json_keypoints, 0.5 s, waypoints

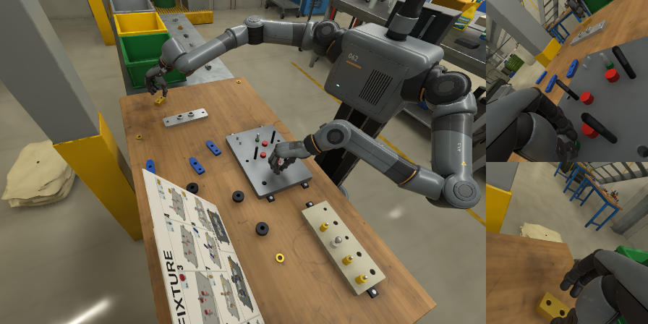R 642 -615 62, 0 0 -100, 53 -85 0, 39, tips 17 19 124, 26 74 125, 6 75 124, -15 75 121. L 497 2 48, 15 -3 -99, -64 76 -12, 2, tips 15 -36 124, 24 -54 125, 6 -55 124, -13 -49 121. Base. Camera 928 263 626, -45 -46 -76, -77 63 7
{"right": {"points": [641.8, -614.4, 181.7, 626.9, -589.7, 61.6, 657.7, -639.5, 61.8], "thumb": [16.9, 19.4, 123.7], "index": [26.0, 74.2, 124.9], "middle": [5.6, 74.7, 124.4], "ring": [-15.1, 74.9, 121.2]}, "left": {"points": [479.4, 6.2, 166.9, 489.9, 10.7, 47.0, 504.0, -5.8, 49.6], "thumb": [15.3, -36.5, 123.6], "index": [24.1, -54.3, 124.7], "middle": [5.6, -55.5, 124.3], "ring": [-12.7, -48.9, 121.1]}, "base": [0.0, 0.0, 0.000]}

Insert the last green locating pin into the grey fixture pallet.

{"right": {"points": [644.5, -621.3, 156.6, 629.3, -596.5, 36.5, 660.3, -646.4, 36.7], "thumb": [16.9, 20.8, 123.7], "index": [25.9, 72.8, 124.9], "middle": [5.6, 74.2, 124.7], "ring": [-15.2, 73.3, 121.2]}, "left": {"points": [480.1, 6.9, 165.3, 489.7, 12.4, 45.2, 505.7, -6.3, 48.2], "thumb": [15.3, -35.3, 123.5], "index": [24.2, -56.4, 125.1], "middle": [5.6, -57.1, 124.7], "ring": [-12.7, -50.4, 121.1]}, "base": [0.0, 0.0, -0.001]}
